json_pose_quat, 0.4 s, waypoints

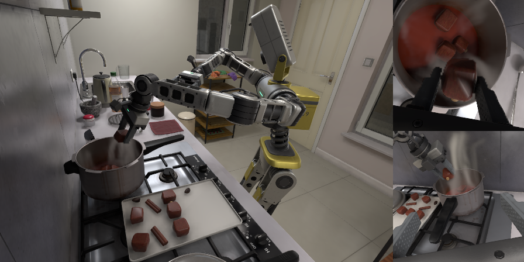R 501 77 331, 53 80 -27, 84 -55 1, 110. L 638 372 231, 45 -3 -89, 62 -71 34, 45. Base. Camera 354 988 582, 5 -89 -45, -99 -8 6
{"right": {"position": [0.501, 0.077, 0.331], "rotation": [0.284, -0.702, -0.380, -0.531], "gripper": 0.110}, "left": {"position": [0.638, 0.372, 0.231], "rotation": [0.101, 0.900, 0.370, 0.209], "gripper": 0.045}, "base": [0.000, 0.000, 0.000]}

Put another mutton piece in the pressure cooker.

{"right": {"position": [0.500, 0.077, 0.331], "rotation": [0.286, -0.706, -0.378, -0.526]}, "left": {"position": [0.711, 0.338, 0.191], "rotation": [0.101, 0.898, 0.369, 0.216], "gripper": 0.043}}
